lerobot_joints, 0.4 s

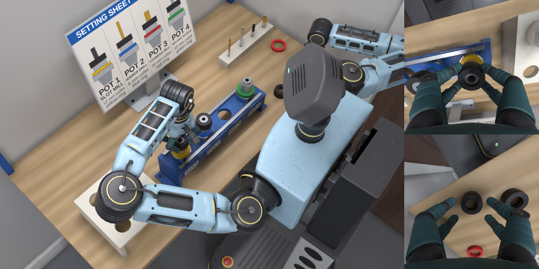R joints 98 125 -112 138 76 -83 -42, 238 -426 48, 0 0 -100, 54 84 0, 51, tips 19 -34 131, 19 34 131, -19 33 131, -19 -34 131. L joints 114 42 -102 123 -73 84 151, 365 107 180, 0 0 -100, 30 96 0, 29, tips 19 23 130, 19 -23 131, -19 -23 131, -19 24 131. Torso joints 632. Base. Camera -91 585 1301, 32 -41 -86, -78 -62 0
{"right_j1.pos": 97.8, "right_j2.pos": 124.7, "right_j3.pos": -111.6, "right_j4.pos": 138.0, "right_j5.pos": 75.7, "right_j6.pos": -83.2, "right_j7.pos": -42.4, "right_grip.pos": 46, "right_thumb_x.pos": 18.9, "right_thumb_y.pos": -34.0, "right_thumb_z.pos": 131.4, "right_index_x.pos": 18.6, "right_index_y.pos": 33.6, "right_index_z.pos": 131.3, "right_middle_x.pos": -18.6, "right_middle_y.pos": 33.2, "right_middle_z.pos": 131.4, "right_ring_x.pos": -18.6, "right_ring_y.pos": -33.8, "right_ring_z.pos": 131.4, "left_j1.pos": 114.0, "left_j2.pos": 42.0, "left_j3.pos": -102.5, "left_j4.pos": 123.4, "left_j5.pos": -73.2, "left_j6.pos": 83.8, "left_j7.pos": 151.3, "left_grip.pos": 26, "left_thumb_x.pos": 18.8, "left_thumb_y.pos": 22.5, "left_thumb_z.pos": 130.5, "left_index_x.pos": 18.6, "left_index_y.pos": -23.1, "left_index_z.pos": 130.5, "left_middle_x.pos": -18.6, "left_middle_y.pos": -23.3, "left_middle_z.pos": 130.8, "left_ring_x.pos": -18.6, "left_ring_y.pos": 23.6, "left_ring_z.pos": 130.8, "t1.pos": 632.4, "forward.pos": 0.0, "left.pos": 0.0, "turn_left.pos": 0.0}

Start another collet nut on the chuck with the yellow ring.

{"right_j1.pos": 97.3, "right_j2.pos": 123.5, "right_j3.pos": -117.8, "right_j4.pos": 136.2, "right_j5.pos": 71.2, "right_j6.pos": -77.9, "right_j7.pos": -41.7, "right_grip.pos": 46, "right_thumb_x.pos": 18.1, "right_thumb_y.pos": -34.3, "right_thumb_z.pos": 130.8, "right_index_x.pos": 18.6, "right_index_y.pos": 33.5, "right_index_z.pos": 131.4, "right_middle_x.pos": -18.6, "right_middle_y.pos": 33.5, "right_middle_z.pos": 131.4, "right_ring_x.pos": -18.6, "right_ring_y.pos": -34.9, "right_ring_z.pos": 130.7, "left_j1.pos": 111.2, "left_j2.pos": 42.6, "left_j3.pos": -99.6, "left_j4.pos": 123.7, "left_j5.pos": -74.4, "left_j6.pos": 85.6, "left_j7.pos": 105.8, "left_grip.pos": 13, "left_thumb_x.pos": 18.1, "left_thumb_y.pos": 13.0, "left_thumb_z.pos": 127.9, "left_index_x.pos": 18.6, "left_index_y.pos": -8.2, "left_index_z.pos": 126.1, "left_middle_x.pos": -18.6, "left_middle_y.pos": -7.0, "left_middle_z.pos": 126.2, "left_ring_x.pos": -18.6, "left_ring_y.pos": 7.1, "left_ring_z.pos": 126.2, "t1.pos": 632.7, "forward.pos": 0.1, "left.pos": -0.1, "turn_left.pos": 0.0}
